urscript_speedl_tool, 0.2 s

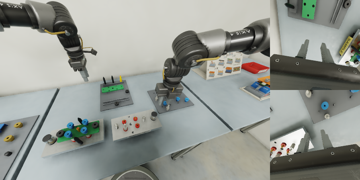R 155 379 308, 0 100 0, 100 0 9, 34. L -289 309 443, 0 100 0, 27 0 -96, 36. Base. Head 1 43. Camera 1353, 0 68 73, 100 0 0

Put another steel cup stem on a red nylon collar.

speedl(in_tool([0.083, 0.181, 0.071, 0.03, 0.04, -0.48]), a=5) # right
rq_move(176) # right
speedl(in_tool([0.000, 0.000, 0.000, 0.00, 0.00, 0.00]), a=5) # left
rq_move(172) # left
set_base([0.000, 0.000, 0.00])
set_head([0.00, 0.00])
